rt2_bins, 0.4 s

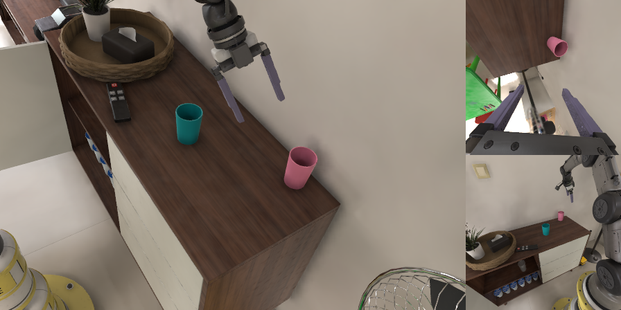R 577 -267 590, 28 -48 -83, 90 -16 40, 80. Camera 132 -703 1089, 47 51 -72, 81 -57 13

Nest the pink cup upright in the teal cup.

0 181 74 111 54 139 207 0
